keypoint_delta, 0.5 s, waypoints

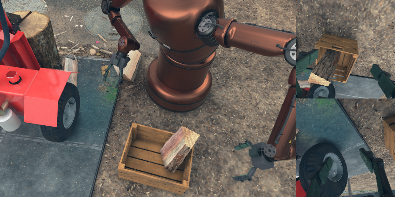R -159 1093 882, -35 80 -49, 87 9 -48, 80. L 485 973 327, -34 93 10, -27 0 -96, 138. Camera 1416, 6 82 57, 100 -7 0

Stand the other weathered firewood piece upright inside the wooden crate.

R380572595487500593407492514 L500500500500500500500500500
